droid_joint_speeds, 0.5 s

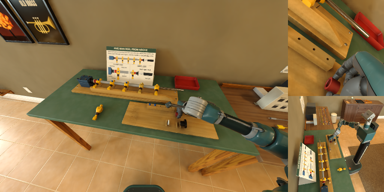R joints 55 66 -65 127 39 -79 71, 492 -221 29, 0 0 -100, 98 -18 0, 13, tips 15 27 124, 15 65 126, 6 44 69, -10 41 61, -21 40 56. Torso joints 655. Base. Head 0 44. Camera 143 -12 530, 71 0 -70, 0 -100 -1

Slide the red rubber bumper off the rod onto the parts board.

[-0.02, 0.03, 0.01, 0.00, 0.00, 0.06, 0.02, 0.87, 0.000, -0.009, 0.001, 0.001, 0.010, 0.002, 0.000, 0.000, 0.000, 0.000, 0.001, 0.002, 0.000, 0.000, 0.000, 0.000, 0.000, 0.000, 0.000, 0.00, 0.00]
